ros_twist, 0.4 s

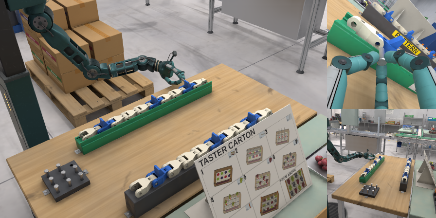R 543 -425 63, -4 -100 -1, -99 4 16, 10, tips 0 -13 152, 12 7 152, -11 6 152. Base. Camera -378 -1499 921, 48 64 -59, 78 -62 -4

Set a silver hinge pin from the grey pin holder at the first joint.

twist: {linear: {x: 0.011, y: -0.002, z: -0.006}, angular: {x: -0.01, y: 0.02, z: 0.01}}
gripper: {position: 0.000}
thumb: {thumb_x: 0.000, thumb_y: 0.000, thumb_z: 0.000}
index: {index_x: -0.002, index_y: -0.002, index_z: -0.001}
middle: {middle_x: 0.000, middle_y: 0.000, middle_z: 0.000}
cmd_vel: {linear: {x: 0.000, y: 0.000}, angular: {z: 0.000}}
